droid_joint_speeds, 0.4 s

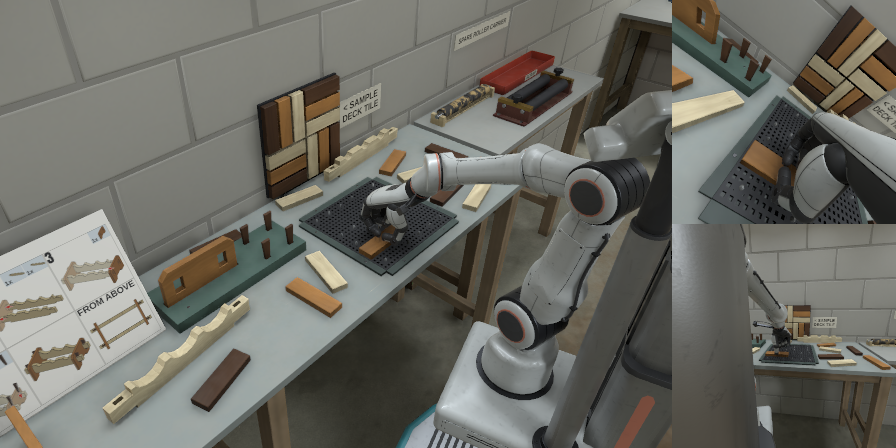R joints 29 -16 136 13 30 -37, 471 -164 868, 0 1 -100, 97 -26 0, 0, tips 25 54 150, 27 80 151, 9 62 97, -14 57 86, -30 56 78. Torso joints 355. Base. Camera 37 882 1787, 38 -70 -61, -88 -48 -1

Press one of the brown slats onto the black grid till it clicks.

[-0.22, -0.20, -0.17, -0.45, 0.38, 0.37, 0.91, -0.003, -0.030, 0.009, -0.005, 0.031, 0.009, 0.000, 0.000, 0.022, 0.000, -0.001, 0.017, -0.002, -0.002, 0.015, 0.001, 0.000, 0.000, 0.000]
